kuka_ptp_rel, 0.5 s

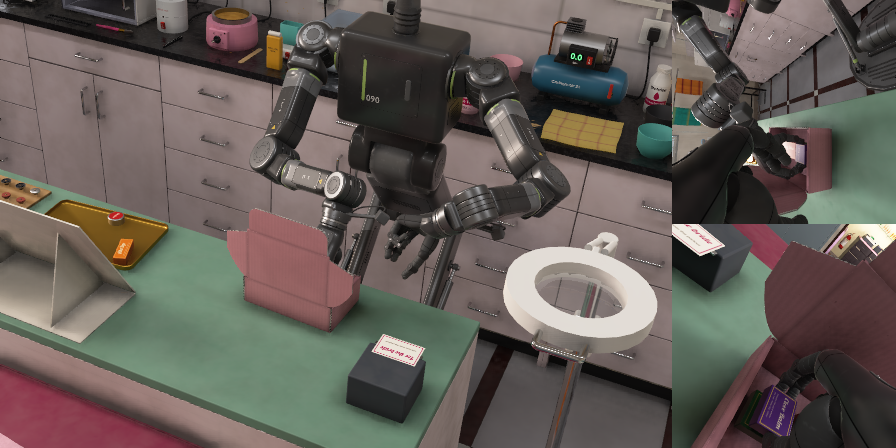R joints 50 0 -59 82 9 -89 60, 527 59 852, 0 -1 -100, 100 -4 0, 40, tips 15 18 124, 24 73 125, 6 73 125, -10 42 56, -22 42 51. L joints 64 42 -42 72 105 -95 -120, 537 230 987, 43 -35 -83, 69 72 5, 54, tips 15 -12 124, 24 -81 125, 6 -82 125, -10 -40 66, -21 -39 60. Torso joints 306. Camera 1909 685 2005, -77 -34 -54, -43 90 5

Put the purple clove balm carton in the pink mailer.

R: PTP_REL {A1 -0.45, A2 -0.04, A3 -0.22, A4 -0.76, A5 -0.38, A6 0.97, A7 0.12}
R: GRIP(44.5)
R: SET_thumb({thumb_x -0.7, thumb_y -19.8, thumb_z 3.7})
R: SET_index({index_x 1.2, index_y 12.6, index_z 2.3})
R: SET_middle({middle_x 0.9, middle_y 11.4, middle_z 3.1})
L: PTP_REL {A1 -0.01, A2 0.00, A3 0.01, A4 -0.08, A5 0.01, A6 -0.02, A7 -0.08}
L: GRIP(54.0)
